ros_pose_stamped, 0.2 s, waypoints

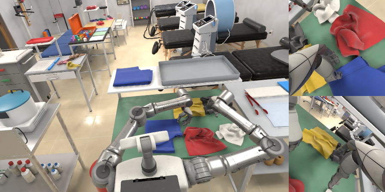R 578 -485 132, 8 0 -100, 100 1 8, 104, tips 9 -10 133, 25 113 135, 7 113 136, -11 113 132. L 559 -259 58, 0 51 -86, 1 86 51, 31, tips 15 -27 134, 25 -74 135, 6 -74 136, -12 -74 132. Base. Camera -443 -31 1028, 82 2 -57, -5 -99 -10
right_pose: {position: {x: 0.5776, y: -0.4848, z: 0.1319}, orientation: {x: 0.703, y: 0.710, z: 0.030, w: 0.030}}
right_gripper: {position: 0.1037}
right_thumb: {thumb_x: 0.0087, thumb_y: -0.0101, thumb_z: 0.1330}
right_index: {index_x: 0.0250, index_y: 0.1126, index_z: 0.1348}
right_middle: {middle_x: 0.0067, middle_y: 0.1128, middle_z: 0.1356}
right_ring: {ring_x: -0.0115, ring_y: 0.1130, ring_z: 0.1318}
left_pose: {position: {x: 0.5587, y: -0.2589, z: 0.0584}, orientation: {x: 0.005, y: 0.965, z: 0.263, w: 0.001}}
left_gripper: {position: 0.0306}
left_thumb: {thumb_x: 0.0147, thumb_y: -0.0271, thumb_z: 0.1338}
left_index: {index_x: 0.0246, index_y: -0.0737, index_z: 0.1355}
left_middle: {middle_x: 0.0065, middle_y: -0.0741, middle_z: 0.1355}
left_ring: {ring_x: -0.0115, ring_y: -0.0739, ring_z: 0.1316}
base: {forward: 0.0000, left: 0.0000, turn_left: 0.000}

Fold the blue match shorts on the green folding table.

right_pose: {position: {x: 0.5778, y: -0.4846, z: 0.1322}, orientation: {x: 0.703, y: 0.710, z: 0.030, w: 0.030}}
right_thumb: {thumb_x: 0.0089, thumb_y: -0.0102, thumb_z: 0.1332}
right_index: {index_x: 0.0250, index_y: 0.1123, index_z: 0.1350}
right_middle: {middle_x: 0.0071, middle_y: 0.1122, middle_z: 0.1353}
right_ring: {ring_x: -0.0115, ring_y: 0.1131, ring_z: 0.1317}
left_pose: {position: {x: 0.5576, y: -0.2609, z: 0.0749}, orientation: {x: -0.008, y: 0.971, z: 0.239, w: -0.001}}
left_gripper: {position: 0.0308}
left_thumb: {thumb_x: 0.0146, thumb_y: -0.0272, thumb_z: 0.1338}
left_index: {index_x: 0.0247, index_y: -0.0736, index_z: 0.1355}
base: {forward: 0.0001, left: 0.0001, turn_left: 0.000}
